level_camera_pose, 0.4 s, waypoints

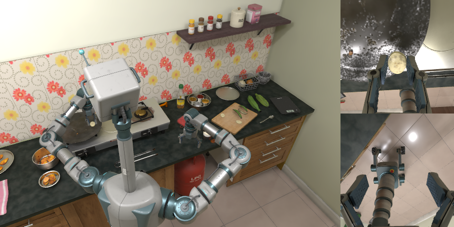R 108 1058 994, 0 100 1, 94 0 -33, 96. L -507 1059 1191, 1 100 0, 95 -1 31, 32. Base. Camera 2121, 0 64 77, 100 0 0
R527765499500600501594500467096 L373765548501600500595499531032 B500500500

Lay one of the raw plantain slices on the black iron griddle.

L356765548500600500591500542029
